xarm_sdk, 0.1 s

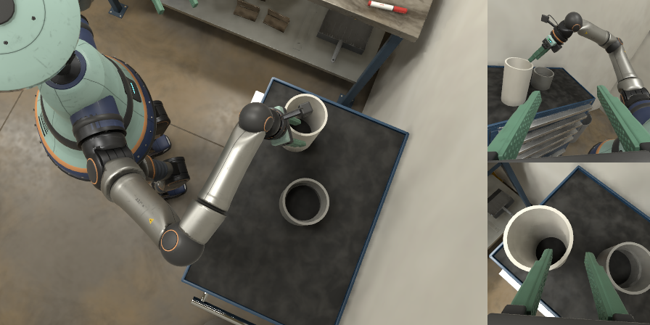R 504 -311 1189, 50 -9 -86, -17 -99 0, 46. L 332 53 1307, 8 -98 -16, -89 -14 43, 80. Camera 281 -492 2145, 7 17 -98, 93 -36 1
right.set_servo_cartesian([504.4, -311.3, 1189.4, -180.0, -30.7, -9.9])
right.set_gripper_position(488)
left.set_servo_cartesian([332.2, 53.2, 1307.3, 110.1, -62.8, -13.6])
left.set_gripper_position(850)

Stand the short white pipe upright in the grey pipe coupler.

right.set_servo_cartesian([513.6, -312.6, 1176.4, -179.9, -30.7, -10.0])
left.set_servo_cartesian([332.3, 53.2, 1307.3, 110.0, -62.8, -13.6])
